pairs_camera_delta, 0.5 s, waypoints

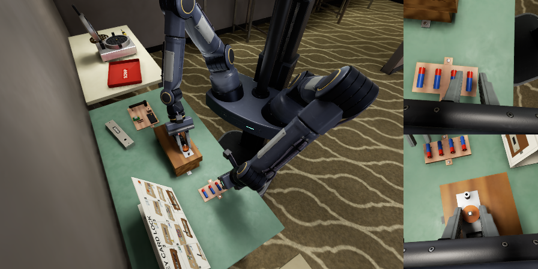R -72 52 864, 21 92 34, -92 30 -24, 27. L 96 172 808, -24 22 94, 87 -38 31, 25. Base. Camera 783, -1 -65 -76

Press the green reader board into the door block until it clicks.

R: position x=+0 y=-2 z=-3 grip=+15 | L: position x=+0 y=+0 z=+0 | base forward=+0 left=+0 turn_left=+0.0
